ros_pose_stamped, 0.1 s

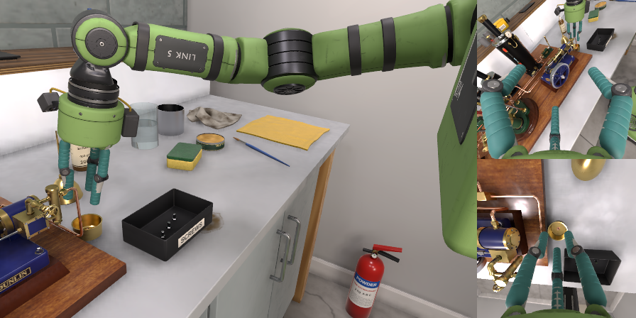R 573 68 81, 15 10 -98, 52 -85 0, 32. L 381 376 241, 68 -63 -37, -65 -76 7, 102. Camera 168 353 351, 41 -82 -41, -87 -48 8
right_pose: {position: {x: 0.5725, y: 0.0680, z: 0.0812}, orientation: {x: -0.958, y: -0.271, z: -0.088, w: 0.027}}
right_gripper: {position: 0.0318}
left_pose: {position: {x: 0.3808, y: 0.3762, z: 0.2409}, orientation: {x: 0.783, y: -0.269, z: 0.514, w: 0.223}}
left_gripper: {position: 0.1020}

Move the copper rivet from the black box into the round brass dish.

right_pose: {position: {x: 0.5693, y: 0.0593, z: 0.1202}, orientation: {x: -0.947, y: -0.269, z: -0.172, w: 0.047}}
right_gripper: {position: 0.0444}
left_pose: {position: {x: 0.3807, y: 0.3757, z: 0.2412}, orientation: {x: 0.783, y: -0.269, z: 0.514, w: 0.223}}
